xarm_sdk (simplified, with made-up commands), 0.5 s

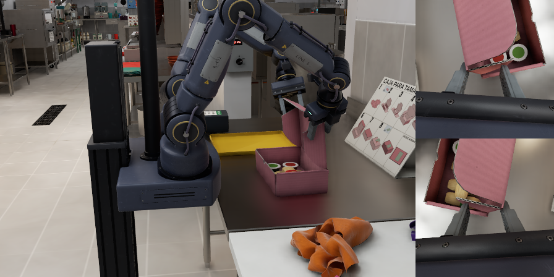R 458 -150 995, 3 54 -84, 93 30 23, 49. L 451 86 993, 6 -54 -84, -94 24 -23, 48. Base. Camera -1 -1405 1366, 10 95 -28, 99 -11 -2
right.set_servo_cartesian([458.1, -149.9, 994.9, 164.6, -29.6, 115.6])
right.set_gripper_position(375)
left.set_servo_cartesian([451.1, 85.6, 993.4, -164.8, -29.7, -112.2])
left.set_gripper_position(373)
base.move(0.0, 0.0, 0.0)

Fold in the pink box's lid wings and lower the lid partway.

right.set_servo_cartesian([414.9, -146.2, 964.4, 148.8, -24.9, 133.1])
right.set_gripper_position(407)
left.set_servo_cartesian([407.5, 79.3, 962.9, -149.2, -24.9, -129.1])
left.set_gripper_position(405)
base.move(0.1, 0.0, 0.0)
